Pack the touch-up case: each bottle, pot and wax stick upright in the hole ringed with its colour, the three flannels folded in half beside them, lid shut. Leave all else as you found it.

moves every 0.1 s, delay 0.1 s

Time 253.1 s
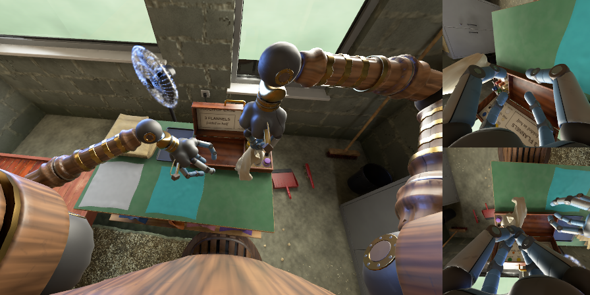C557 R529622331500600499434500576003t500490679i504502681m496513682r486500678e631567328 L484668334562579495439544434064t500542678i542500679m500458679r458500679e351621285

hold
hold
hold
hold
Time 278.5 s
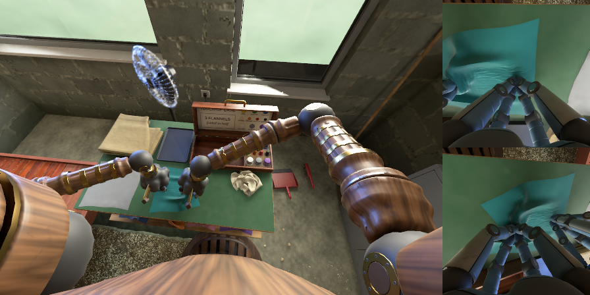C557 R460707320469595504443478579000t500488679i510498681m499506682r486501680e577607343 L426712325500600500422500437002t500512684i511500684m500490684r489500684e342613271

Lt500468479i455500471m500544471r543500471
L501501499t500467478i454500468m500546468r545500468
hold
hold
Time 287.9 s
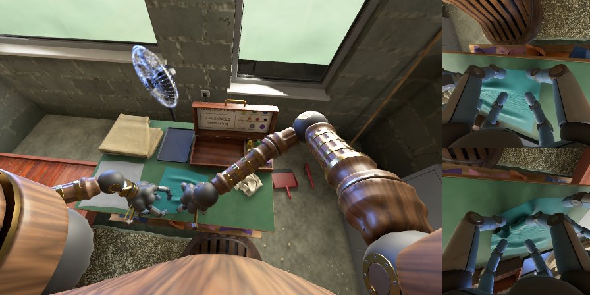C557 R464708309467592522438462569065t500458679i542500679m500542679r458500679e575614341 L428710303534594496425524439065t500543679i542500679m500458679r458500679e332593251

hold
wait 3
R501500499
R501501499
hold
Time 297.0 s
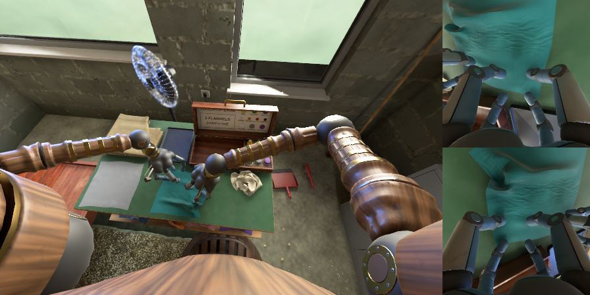C557 R472711328467594508461479590066t500457679i542500679m500542679r459500679e593614336 L439711343532594488416521449065t500542679i542500679m500458679r458500679e343598293

hold
R499503499
Rt500499500r496499501 Lt500499500
R499502499
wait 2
R500502499t500500499
hold
L501502498500500500500r498502501
Rt500501500 L500501498501500499500
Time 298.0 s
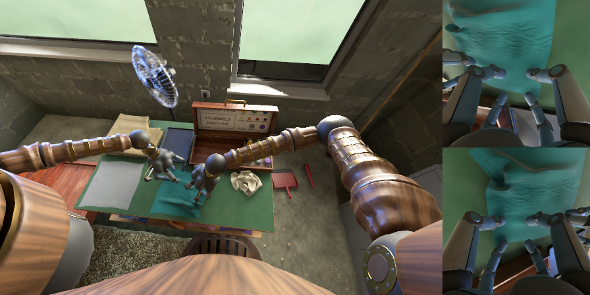C557 R472711328467594508461479590066t500457679i542500679m500542679r458500679e594614336 L439711342532594488416521449065t500542679i542500679m500458679r458500679e343598293

Rr496499502 L500501498501500499500
R499502499501500500500
L500502499500500500500
hold
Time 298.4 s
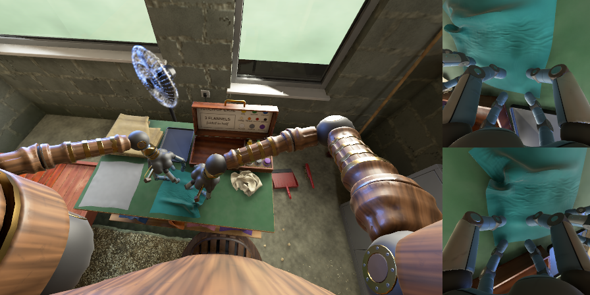C557 R472711328468594509461478589065t500457679i542500679m500542679r458500679e593614336 L439711342532594489416523450065t500542679i542500679m500458679r458500679e343599292

R500502499
hold
Rr495499502
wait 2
Rt500505500i495500500m500495500r504500501 Lt500495500i495500500m500505500r504501500
R501503499r505500500 Lr505500500
R501503498i495500500m500495500r505500500 L499502499t500495500m500505500
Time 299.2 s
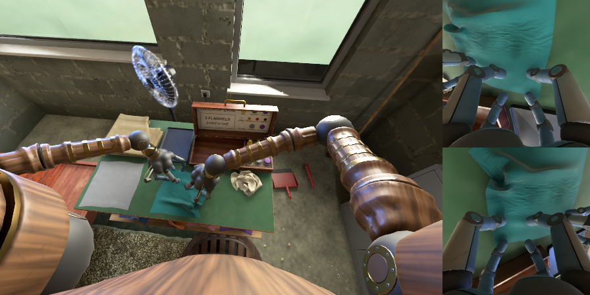C557 R472711328468594509461478589063t500458679i541500679m500541679r459500679e593614336 L439711342532594489416523450063t500541679i541500679m500458679r458500679e343599292

R501502498t500505500i495500500m500495500r505500500 L498501499t500495500i495500500m500505500r505500500
R501502498i495500500m500495500r504499500 L498502500t500495500i495500500m500505500r504501500
R501502498t500504500i495500500m500495500r504499500 Lt500495500i495500500m500505500r504501500
R501503498t500504500i495500500m500495500r504499500 L499502500t500495500i495500500m500505500r504501500
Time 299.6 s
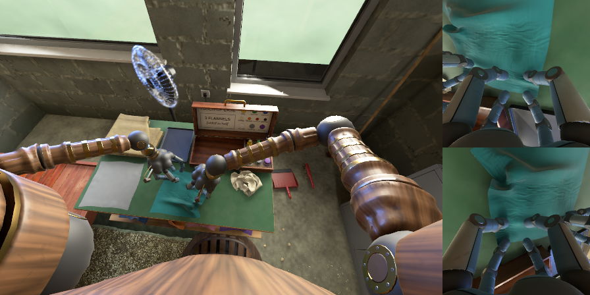C557 R473711328468594509461478589050t500465679i535500679m500535679r465501678e594614336 L438711342532594489416523450049t500534679i535500679m500465679r465499678e343599292

Rt500504501i495500500m500495500r504499501 Lt500495500i495500500m500505500r504501501
R502503499t500504501i495500500m500495500r503499501 L499502499t500495500i495500500m500505500r504501501
R502503499t500504501i494500500m500495500r504499501 L498502499t500495500i495500500m500506500r504501501
R502503499t500505500i494500500m500495500r504498500 L498502499t500495500i495500500m500506500r504501500
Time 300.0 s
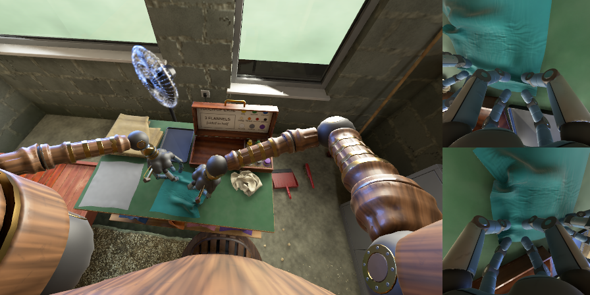C557 R474712327468594509461478589039t500471679i529500679m500529679r470502679e594614335 L438712343532594489416523450037t500528679i529500679m500470679r470499679e343599292

R502503499t500505500i494500500m500495500r504498500 L499502499t500495500i495500500m500506500r505502500
R502503499t500505500i494500499m500494499r504498500 L499502499t500495500i495500500m500506500r504502500
R502502499t500504501i494500500m500494500r503498501 L499502499t500496501i495500500m500506500r504502501
R502502499t500504501i494500500m500495500r503498501 L499502499t500496501i494500500m500506500r504502501
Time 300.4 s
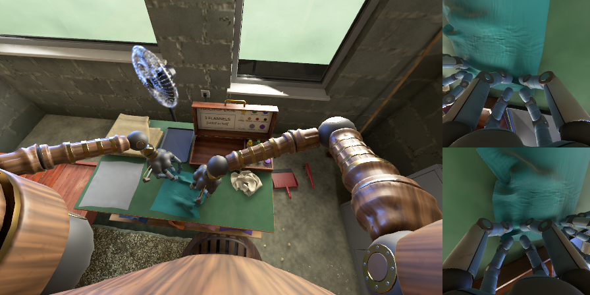C557 R474712327468594509461478589026t500478678i523500679m500524679r476502678e595614335 L437712343532594489416523450024t500521679i524500679m500477679r476498678e342599292

R502502499t500504501i495500500m500495500r503498501 L499502499t500496500i494500499m500506499r504502500
R502503499t500504500i494500499m500494499r504498500 L499502500t500495500i494500500m500506499r505502500
Rt500505500i494500500m500494500r504498501 L499502500t500495500i494500500m500506500r504501501
R502502499t500504500i495500500m500495500r504498501 L499502499t500496500i495500500m500505500r504501501
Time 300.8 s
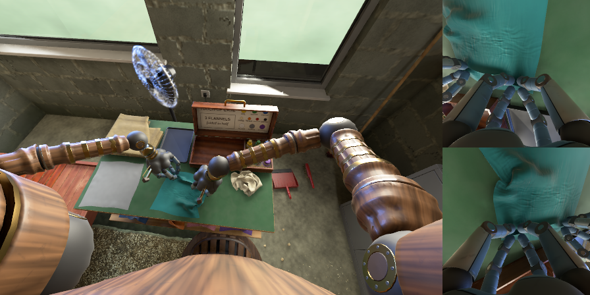C557 R475712327467594509461478589013t500484679i516500679m500517679r481502678e596615335 L436712343532594489416523450011t500515679i517500679m500484679r481499678e342599291

R502502499t500504501i494500500m500495500r504498501 L498502499t500495500i494500499m500505500r505502500
R501503498t500504500i493500499m500494499r504498500 Lt500495500i494500500m500506500r500502500
R502503498t500505500i493500499m500493499r505498500 L499503499t500494499i494500499m500507499
Rt500501500i491500501m500493499r506497500 L499503500t500499499i493500499m500509500
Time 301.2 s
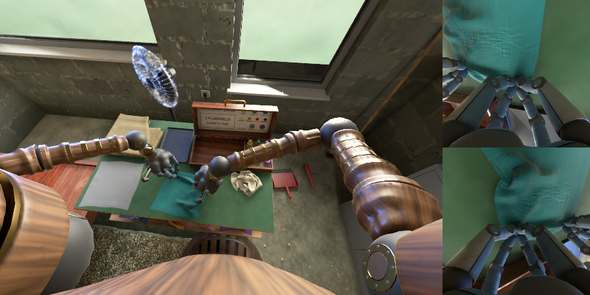C557 R476712327467594509461478589005t500489679i512500680m500513680r485503679e597615334 L435712344532594489416523450004t500511680i513500680m500487681r484497680e342599291

Ri490499499m500495499r501497499 L499502500i490500500m501510499
Rt500507496i486499494m500490494r509496495 Lm501505497
R501503499t500517491i475499482m500477485r521496487 Lt500497499i489500497m501507496r502502499
Rt500525484i465500471m501466475r533497477 Lt500488494i481500486m502520488r514502493
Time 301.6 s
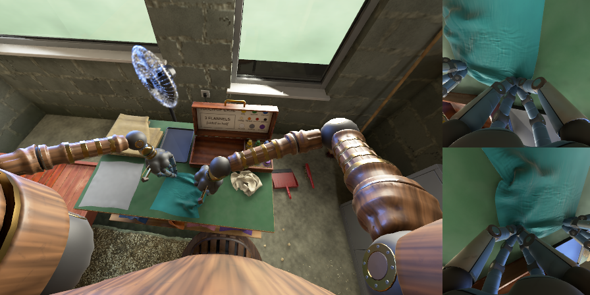C557 R476712327467594509461478589003t500489680i508500683m499512681r486503680e597615334 L435712344532594489417523450001t500511680i511500684m498491683r483498679e342599291

Rt500527482i462499466m501463472r537497473 Lt500480488i468500475m502533479r526502484
Ri461499467 Lt500475483i460500466m502541471r533502476
R501501499i462499469r535496474 Li460501468
hold
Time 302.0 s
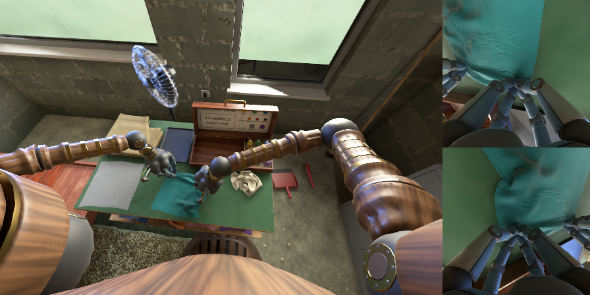C557 R476713327467594509461478589000t500491679i509501681m500510679r488504679e597615334 L435713344532594489417523450000t500507678i510499682m498494681r487501677e342599291

Lr530499478
R501499499 L500499499500501500500
R501496499500501500500 L500495499501503500500
R501492499501502500500 L500492498501504500500
R500489498501502500500t500520488i469499478m500472481r528496482 L500490498501505500500t500480486i464501472m502536474r527499481
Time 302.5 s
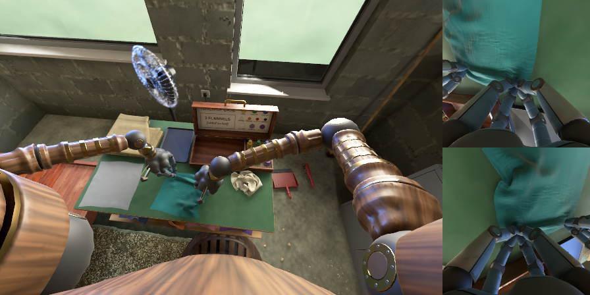C557 R476711326467594510462478590000t500491679i509501681m500510679r488504679e598615334 L435711343532594489415523453000t500507678i510499682m498494681r487501677e342598291

R500488498501502499500t500514492i478499485m500480487r519496488 L501488498501505500500t500478484i461501469m502539471r530499478
R500487498501502499500t500513493i479499487m500482489r518496490 L501486498501505500500
R500486498 L500485498
R500485498500500499500e498490506 L500485497
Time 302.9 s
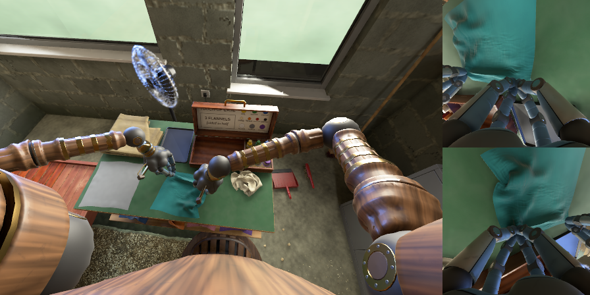C557 R476706326468594512465477591000t500491680i510501681m500510679r487504679e598614334 L435706343531594488412524459000t500507678i510499681m498494681r487501677e341594292

R500484498e497487508 L500484497500500501500m502536469
R500484499500499499500e498488507 L500484497501499501500t500483489i469502477m501528477r522499485
R501484498500499498500 L501484497501499501500t500490493i478502485m501519485r514500491
R500484497500499498500 L500484497500499501500t500496497i488503492m500510492r504501497
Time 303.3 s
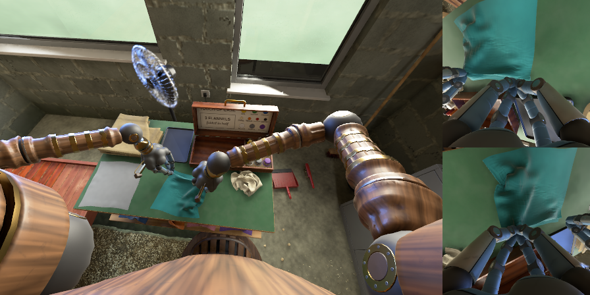C557 R476699326470595511463478590000t500491680i510500682m500510679r487504680e597609337 L435699342530595489412523459000t500507678i510498681m498493680r487500677e339590291

R500485499500499499500 L500485496500499501500t500500499i493503495m500505496r500501500
R500486499499499499500 L500486496
R501486498 L501486497500500501500m500506496r501500499e498488502
R501488498500499499500 L500488497500499501500
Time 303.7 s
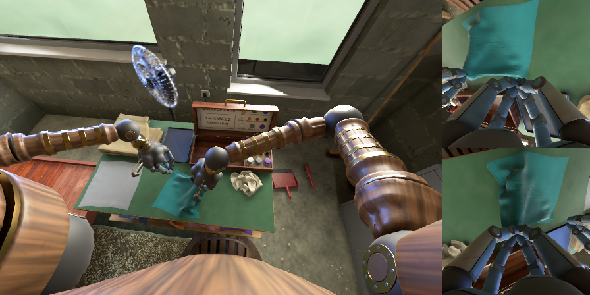C557 R476692325472595510462479590000t500491680i510500682m500510679r487504680e596606339 L434692341529595489412522458000t500509678i512499681m497492680r485502678e338586290

R501490499 L501490497500499501500t500498499r502500499
R500491498 L501492498t500499500i497502498m500501499r500500501
R500494498 L500494498t500499501
hold
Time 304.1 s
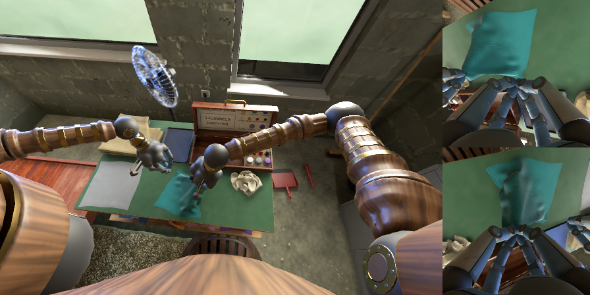C557 R476688325472595510461479590000t500491680i510500682m500510679r487504680e596603340 L435688340528596490412521457000t500509678i512499681m497491679r484502678e338582290

Lr502500500
hold
Li498502498r503499500
Li499502498r504499499
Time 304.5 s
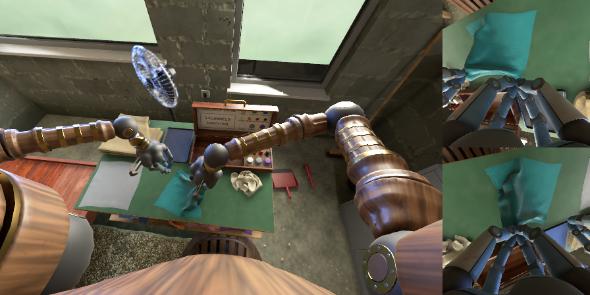C557 R476688325472596510461479590000t500491680i510500682m500510679r487504680e596603340 L434688340528595490412521457000t500509679i513499681m497491679r483502679e337581290

Lr504499499
Li499502498m500500499r505499499
Lt500498499i500502499
Lt500501499m500499499r505499499
Li500502499r506499499
Li500502499m499499500
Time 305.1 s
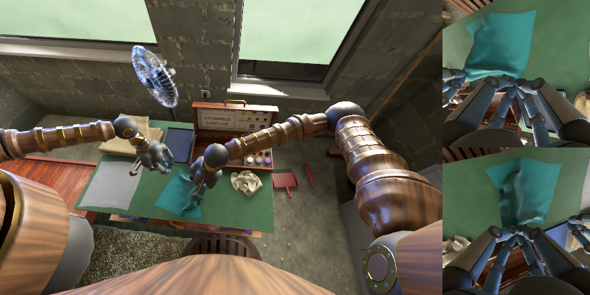C557 R476688325472596510461479590000t500491680i510500682m500510679r487504680e596603340 L434688340528595490412521457000t500510679i515500680m498490679r485501680e337581290

Lt500502499m499498500r507500498
R500498500 L501499499t500499498i497501498m499502498r506500496
R500494500e499493503 L501498499500500499500t500498498i495501497m499504497r506500495
R501491501 L502497499500499497500t500498499i496501498m499503498
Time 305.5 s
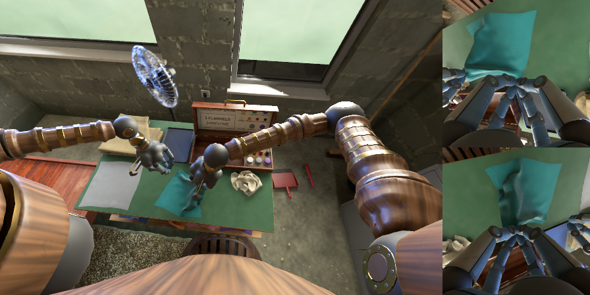C557 R476688325472596510461479590000t500491680i510500682m500510679r487504680e596603340 L434688340528595490412521457004t500512678i515501679m498488679r487502681e337581290

R501489501 L502497499499499496500t500501500i499501500m499499500r501499498
R501487502 L502497498499499496500t500503501i501501501m499496501r499499499
R501485503 L502497498499499495500t500505501i503501501m499494501r497499500
R502484502499500500500 L503497498499498494500t500505500
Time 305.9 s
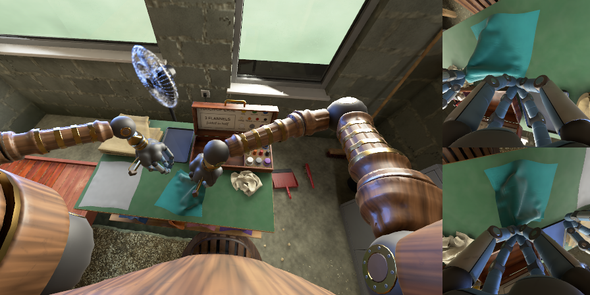C557 R476683326472596510461479590000t500491680i510500682m500510679r487504680e596599341 L435687340533594489414525456005t500513678i514502679m498488678r486501679e337583287

R502482503 L503496498498498494500t500503500m500497500r498500500
R502481503e503485504 L503496498498499494500t500503500i503499500m501497500r497500500
R502481503 L502496498498499493500r497500500
R502480504 L503496497498498493500t500503501i504499500m501496501r496500500
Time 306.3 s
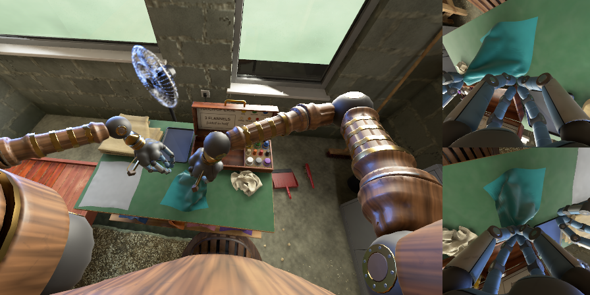C557 R477675328472596509461480590000t500491680i510500682m500510679r487504680e597594342 L437685339541590487418531453014t500517678i517502679m498483678r484501679e335585282

R503479503 L503496497498498493500
R503478503 L503496498498498493500t500504500i504499500m501496500r496499500e499508490
R503478503 L503495498498498493500t500501500i501499500m501499500r498499500e500508491
R504479503 L504495498498498492500t500504500i504499500m501496500r496499500e500510489
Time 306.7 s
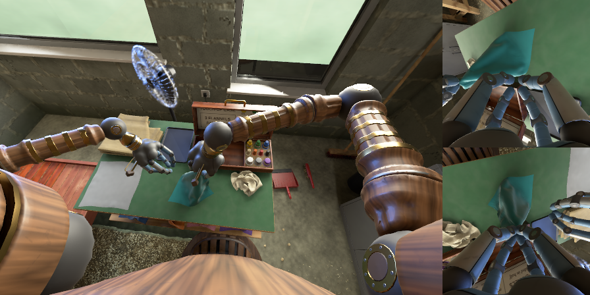C557 R478666330472596509461480590000t500491680i510500682m500510679r487504680e599589343 L438683339551585486423538449021t500521679i520501679m499479679r480501679e335589277

R505479503 L504496498498498492500t500501500i502499500m501499500r498500500
R505480503e506484501 L503496497498499493500t500505500i505500500m501495500r495500500
R505480502 L503496497498499493500t500501500i501500500m500499500r499500500
R506481502 L503496498498498493500t500505500i505500500m500495500r495500500
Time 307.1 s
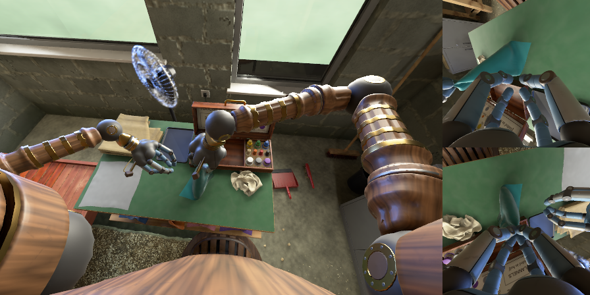C557 R480657332472596509461480590000t500491680i510500682m500510679r487504680e601582344 L440681338561578484429545446027t500524679i523500679m500477679r477500679e335594272

R506482503 L503496498499498494500t500501500i502500500m500498500r498500500
R505483502 L504496498499499494500t500505500i505500500m500495500r495500500
R505484501 L503496498498499494500t500501500i502500500m500498500r498500500
R505486501 L502497498498499495500t500504500i504500500m500495500r496500500
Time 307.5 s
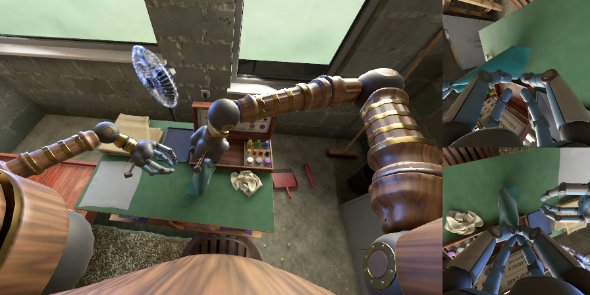C557 R482649333472596509461480590000t500491680i510500682m500510679r487504680e604577343 L441679338569571484435551443034t500527679i527500679m500473679r473500679e335599267

R505487501e505489499 L502498498499499496500t500501500i502500500m500498500r498500500
R504490500 L502498498499499497500t500503500i503500500m500496500r497500500
R503492500 L502498498499499497500m500498500
R502495500 Li502500500
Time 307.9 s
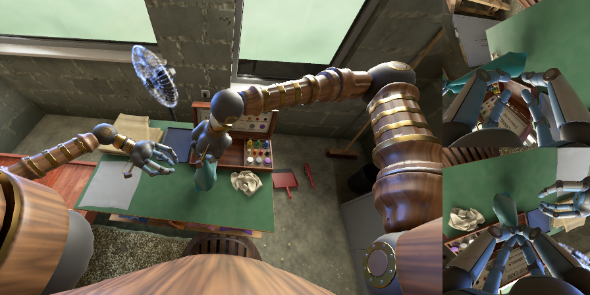C557 R484643334472596509461480590000t500491680i510500682m500510679r487504680e606573343 L442678337574566484439553441041t500530679i530500679m500469679r470500679e336602264

L501499499
R501499499 Lr499500500
hold
hold
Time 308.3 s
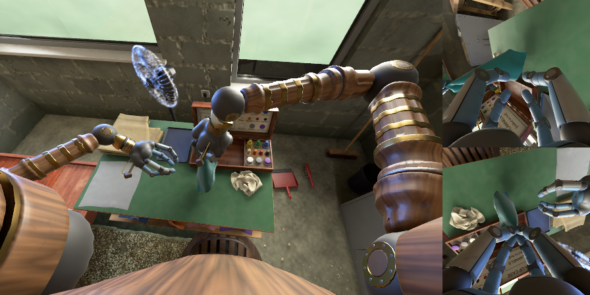C557 R484642334472596509461480590000t500491680i510500682m500510679r487504680e607572343 L442678337575564484441554440044t500532679i532500679m500468679r468500679e336603264

hold
hold
hold
hold
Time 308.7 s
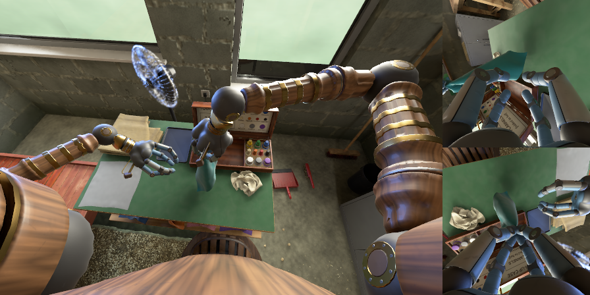C557 R484641334472596509461480590000t500491680i510500682m500510679r487504680e607572343 L442678337575564484441554441044t500532679i532500679m500468679r468500679e336603264

hold
hold
hold
hold
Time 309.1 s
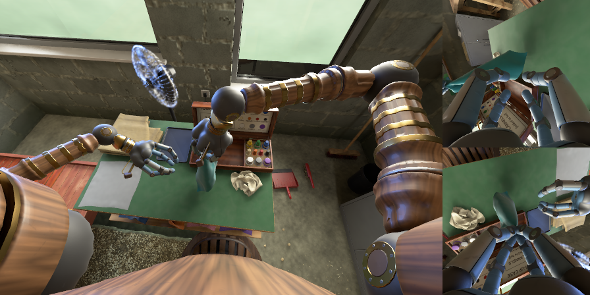C557 R484641334472596509461480590000t500491680i510500682m500510679r487504680e607572343 L442678337575564484441554441044t500532679i532500679m500468679r468500679e336603264

hold
hold
hold
hold
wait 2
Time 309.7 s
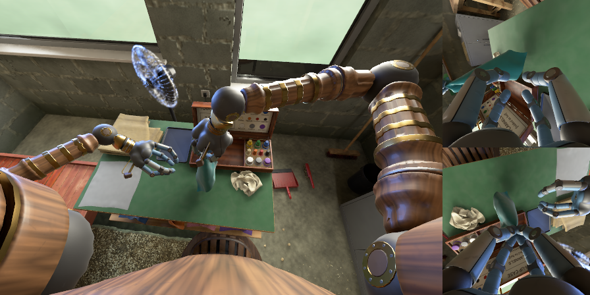C557 R484641334472596509461480590000t500491680i510500682m500510679r487504680e607572343 L442678337575564484441554441044t500532679i532500679m500468679r468500679e336603264

hold
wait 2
R500500499499503501500
R500500499498507501500
R501500499498510501500
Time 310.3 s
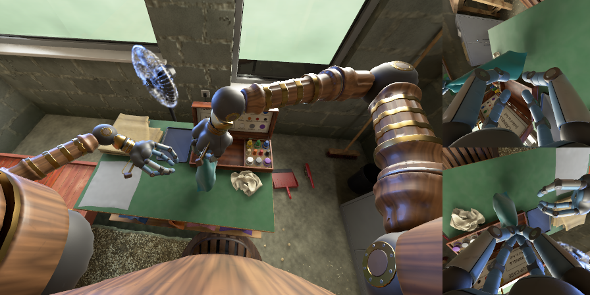C557 R484642334472596509464481591000t500491680i510500682m500510679r487504680e607573343 L442678337575564484441554441044t500532679i532500679m500468679r468500679e336603264

R501499499497511501500
R501499498497512501500t500515492i477500485m500480488r520496488
R500500499496513501500t500513492i478500486m500482489r519496489
R500500499496514501500t500516490i475500483m500478486r522496486e500504500
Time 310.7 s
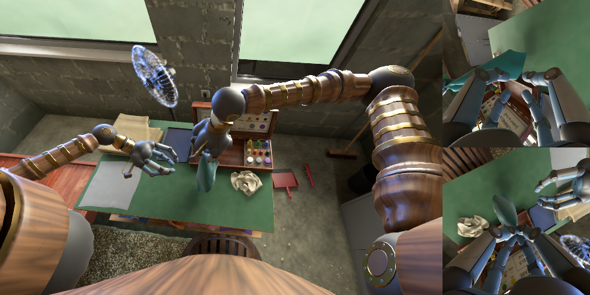C557 R484642334472596510481485597000t500491680i510501682m500510679r487504680e607575342 L442678337575564484441554441044t500532679i532500679m500468679r468500679e336603264

R500499499496515502500t500518489i471499481m500475484r526496484
R501499498496515502500t500520487i468499478m500472481r529496481
R501500498495516502500t500522485i465500475m500469478r532496478
R501500499495517502500t500525483i462500471m500466475r534497475
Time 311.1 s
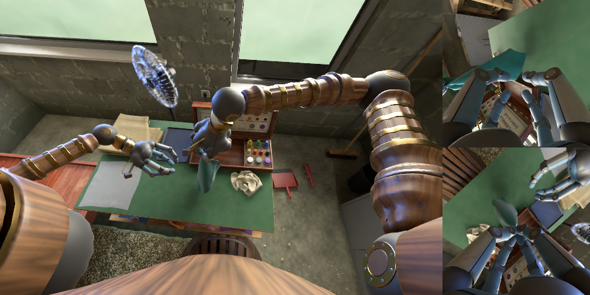C557 R484642334472595509505492600000t500491679i510500681m500509679r487503679e607578342 L442678337575564484441554441044t500532679i532500679m500468679r468500679e336603264

R501500499495517501500t500526482i461500469m500465473r536497473e499507499
R500499499495518501500i461500470
R500499499495518502500e500506499
R500500498495517502500
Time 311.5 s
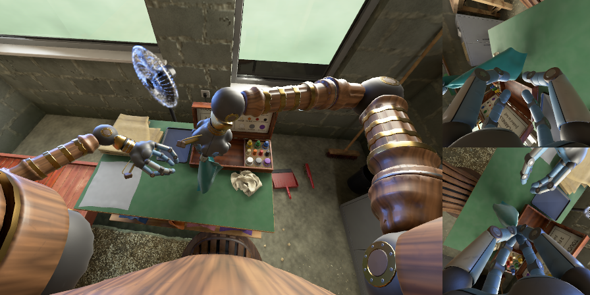C557 R484642334472596509532500595000t500491679i510500681m500509679r487503679e606582341 L442678337575564484441554441044t500532679i532500679m500468679r468500679e336603264

R501499499495517502500
R501499499496517502500
R501500499496517501500
R500500498495516501500e499507499
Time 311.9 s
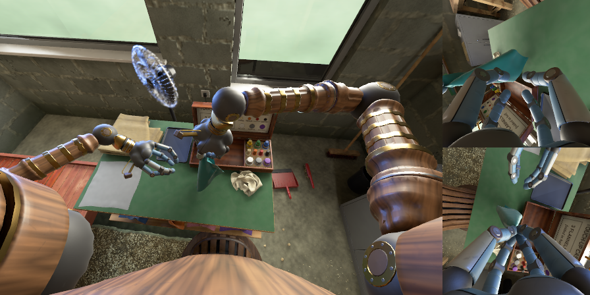C557 R484642334472595510556508583000t500492679i510500681m500509679r487503679e607586341 L442678337575564484441554441044t500532679i532500679m500468679r468500679e336603264

R500500499496515502500
R501500499496514501500t500523485i464500473m500468477r533497477
R501500498496513501500t500517489i472500481m500476484r525497484
R500499499497512501500t500512493i479500487m500483490r518497490e500504500
